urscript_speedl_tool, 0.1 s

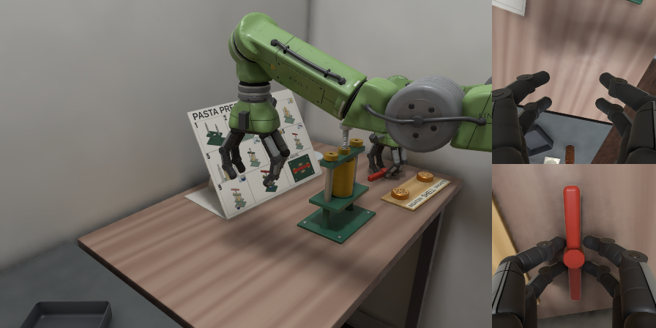R 436 506 1145, 0 100 -1, -59 0 81, 22, tips 18 -19 146, 18 19 146, -18 19 146, -18 -19 147. L 14 322 722, 0 100 0, 88 0 -47, 60, tips 19 38 146, 18 -38 147, -18 -37 146, -18 37 146. Base. Camera 522, 0 39 92, 100 0 0

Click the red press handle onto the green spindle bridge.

speedl(in_tool([0.000, 0.000, 0.000, 0.00, 0.00, 0.00]), a=5) # right
rq_move(220) # right
set_thumb([0.000, 0.021, 0.000]) # right
set_index([0.000, -0.027, 0.000]) # right
set_middle([0.000, -0.022, 0.000]) # right
set_ring([0.000, 0.027, 0.000]) # right
speedl(in_tool([0.000, 0.000, 0.000, 0.00, 0.00, 0.00]), a=5) # left
rq_move(134) # left
set_thumb([0.000, 0.000, 0.000]) # left
set_index([0.000, 0.000, 0.000]) # left
set_middle([0.000, 0.000, 0.000]) # left
set_ring([0.000, 0.000, 0.000]) # left
set_base([0.000, 0.000, 0.00])
